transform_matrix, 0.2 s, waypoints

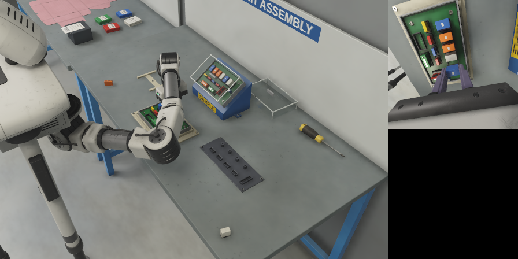R 642 -4 83, 0 0 -100, 100 -1 0, 27. Base. Camera 83 -1014 1044, 40 62 -68, 83 -55 -1
matrix: 0.006 1.000 0.001 0.642 1.000 -0.006 -0.005 -0.004 -0.005 0.002 -1.000 0.083; gripper: 0.027
base: 0.000 0.000 0.000

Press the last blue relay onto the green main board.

matrix: 0.006 1.000 0.001 0.642 1.000 -0.006 -0.005 -0.005 -0.005 0.001 -1.000 0.063; gripper: 0.000
